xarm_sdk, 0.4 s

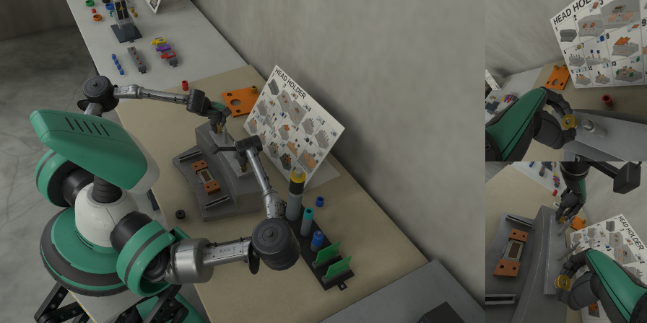R 527 -82 161, 1 -1 -100, 71 71 0, 24, tips 15 28 124, 24 66 125, 6 67 124, -9 40 61, -21 40 55. L 602 114 162, 1 -1 -100, -94 -34 -1, 24, tips 15 -26 124, 24 -65 125, 5 -65 125, -10 -42 57, -22 -41 52. Base. Camera -130 -701 1168, 49 46 -74, 68 -73 -1
right.set_servo_cartesian([527.5, -82.4, 161.4, 180.0, 0.5, 134.9])
right.set_gripper_position(215)
right.move_thumb(15.2, 27.5, 124.0)
right.move_index(24.1, 66.3, 125.1)
right.move_middle(6.0, 67.5, 124.4)
right.move_ring(-9.5, 40.1, 60.9)
right.move_little(-20.7, 40.4, 54.7)
left.set_servo_cartesian([602.4, 114.0, 162.0, -179.4, -0.9, -70.0])
left.set_gripper_position(214)
left.move_thumb(14.7, -25.9, 124.4)
left.move_index(23.8, -64.7, 125.0)
left.move_middle(5.4, -65.4, 124.6)
left.move_ring(-10.3, -41.5, 57.2)
left.move_little(-21.5, -40.9, 51.8)
base.move(0.0, 0.0, 0.0)

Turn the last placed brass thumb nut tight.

right.set_servo_cartesian([528.2, -81.4, 161.1, 179.8, 0.3, 116.2])
right.set_gripper_position(77)
right.move_thumb(17.5, 55.1, 114.0)
right.move_index(22.1, 52.5, 120.7)
right.move_middle(5.5, 54.9, 120.1)
right.move_ring(-9.9, 40.6, 57.2)
right.move_little(-20.9, 40.9, 52.0)
left.set_servo_cartesian([603.2, 113.9, 162.0, -179.5, -0.5, -89.0])
left.set_gripper_position(69)
left.move_thumb(20.8, -62.2, 109.8)
left.move_index(21.7, -48.6, 119.8)
left.move_middle(5.4, -50.9, 118.5)
left.move_ring(-10.1, -42.1, 56.3)
left.move_little(-21.1, -40.9, 51.7)
base.move(0.1, 0.0, 0.0)
